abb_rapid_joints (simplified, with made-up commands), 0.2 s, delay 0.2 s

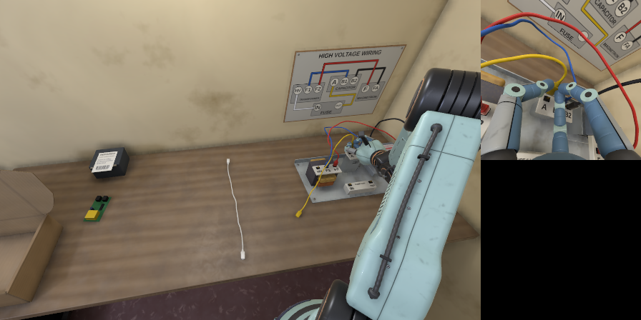R joints 69 45 107 131 52 -72, 341 -579 166, 78 -49 -39, -48 -87 12, 5, tips 0 -21 145, 3 2 146, -6 1 147. Torso joints 289. Base. Head -33 45. Camera 39 165 742, 59 -39 -71, -55 -83 0
MoveAbsJ [69.2,45.2,106.6,131.2,52.3,-71.6], v10, fine, tool0;
g_MoveTo 4.5;
Set_thumb [0.0,-20.9,145.0];
Set_index [3.2,1.5,145.5];
Set_middle [-6.2,1.2,146.9];
Set_torso [288.7];
Set_base [0.0,0.0,0.0];
Set_head [-33.5,45.2];

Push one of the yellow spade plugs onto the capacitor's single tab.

MoveAbsJ [69.7,47.3,105.5,131.1,53.2,-72.3], v80, fine, tool0;
g_MoveTo 33.7;
Set_thumb [0.0,5.4,130.8];
Set_index [-29.8,-17.3,113.4];
Set_middle [30.0,-17.6,111.8];
Set_head [-33.4,45.2];
